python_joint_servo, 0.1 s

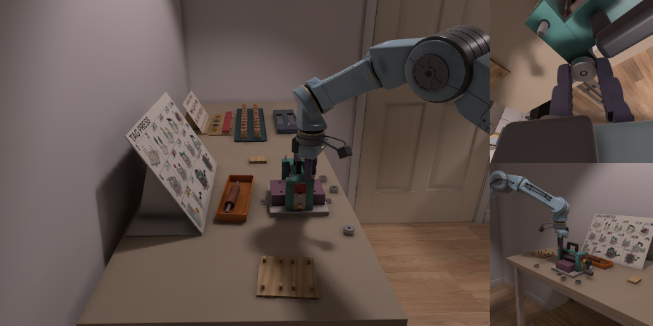R joints -5 57 -11 61 -10 74 -53, 723 9 122, 0 1 -100, 45 -89 -1, 24. Torso joints 581. Base. Camera 127 605 529, 76 -51 -41, -57 -82 -3
arm.servo_j([-0.093, 0.999, -0.184, 1.069, -0.173, 1.289, -0.917])
arm.gripper.move(0.024)
torso.move(0.581)
base.move(0.000, 0.000, 0.000)

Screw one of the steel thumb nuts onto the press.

arm.servo_j([-0.156, 1.038, -0.338, 1.023, -0.046, 1.340, -0.501])
arm.gripper.move(0.000)
